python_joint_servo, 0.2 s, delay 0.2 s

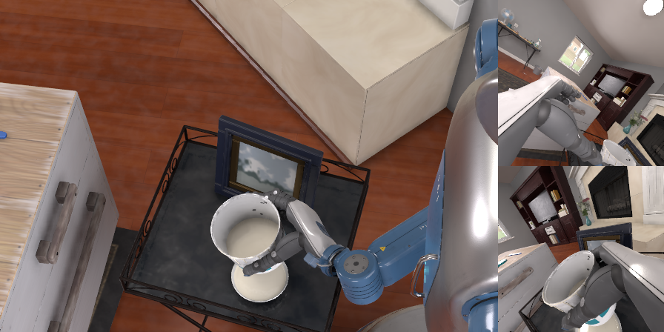R joints -22 18 -38 113 -69 -78 155, 485 -206 617, 85 3 -53, 11 -99 11, 136, tips 19 -12 176, 30 152 175, 5 140 178, -18 138 172, -39 137 151. L joints -19 47 -24 115 -3 19 105, 492 134 765, 15 -97 -17, -96 -10 -26, 136, tips 21 15 175, 30 -148 177, 6 -149 178, -18 -150 173, -40 -147 146. Torso joints 320. Camera 315 590 2186, 11 -52 -85, -99 -16 -3
right.servo_j([-0.376, 0.309, -0.656, 1.971, -1.213, -1.354, 2.698])
right.gripper.move(0.136)
right.move_thumb(0.019, -0.012, 0.176)
right.move_index(0.030, 0.152, 0.175)
right.move_middle(0.005, 0.140, 0.178)
right.move_ring(-0.018, 0.138, 0.172)
right.move_little(-0.039, 0.137, 0.151)
left.servo_j([-0.329, 0.815, -0.419, 2.003, -0.059, 0.327, 1.828])
left.gripper.move(0.136)
left.move_thumb(0.021, 0.015, 0.175)
left.move_index(0.030, -0.148, 0.177)
left.move_middle(0.006, -0.149, 0.178)
left.move_ring(-0.018, -0.150, 0.173)
left.move_little(-0.040, -0.147, 0.146)
torso.move(0.320)

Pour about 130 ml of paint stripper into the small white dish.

right.servo_j([-0.252, 0.345, -0.645, 1.887, -1.118, -1.187, 2.741])
right.gripper.move(0.122)
right.move_thumb(0.021, 0.022, 0.181)
right.move_index(0.029, 0.132, 0.181)
right.move_middle(0.006, 0.128, 0.178)
right.move_ring(-0.018, 0.134, 0.173)
right.move_little(-0.039, 0.139, 0.150)
left.servo_j([-0.330, 0.817, -0.418, 2.006, -0.058, 0.326, 1.828])
torso.move(0.319)
